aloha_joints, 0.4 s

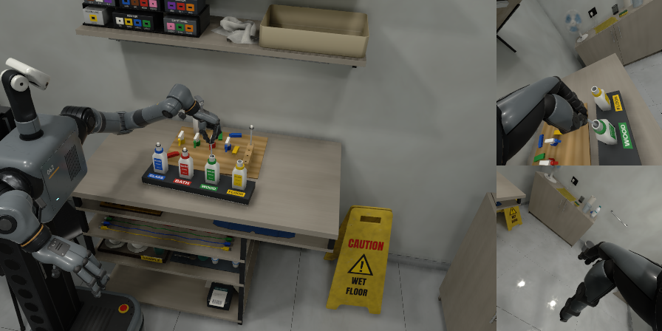R joints -32 78 67 135 92 -89 28, 391 -409 1209, 0 0 -100, 100 0 0, 96, tips 17 -13 122, 29 106 123, 6 107 125, -18 107 121. L joints 3 56 14 128 44 -91 40, 513 413 1080, 7 -5 -100, -95 -31 -6, 2, tips 17 -34 123, 24 -51 125, 6 -54 124, -14 -43 56. Torso joints 678. Base. Camera 859 -987 2051, -11 79 -61, 99 16 4
[0.053, 0.975, 0.252, 2.226, 0.769, -1.584, 0.705, 0.02, 0.017, -0.034, 0.123, 0.024, -0.051, 0.125, 0.006, -0.054, 0.124, -0.014, -0.043, 0.056, -0.556, 1.365, 1.168, 2.356, 1.612, -1.547, 0.495, 1.00, 0.017, -0.013, 0.122, 0.029, 0.106, 0.123, 0.006, 0.107, 0.125, -0.018, 0.107, 0.121, 0.678, 0.000, 0.000, 0.000]

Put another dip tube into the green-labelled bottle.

[-0.018, 0.934, 0.135, 2.203, 0.637, -1.478, 0.711, 0.00, 0.018, -0.047, 0.119, 0.023, -0.045, 0.123, 0.006, -0.047, 0.121, -0.013, -0.042, 0.057, -0.557, 1.365, 1.167, 2.355, 1.612, -1.546, 0.494, 1.00, 0.017, -0.013, 0.122, 0.029, 0.106, 0.124, 0.006, 0.107, 0.125, -0.018, 0.107, 0.121, 0.678, 0.000, 0.000, 0.000]
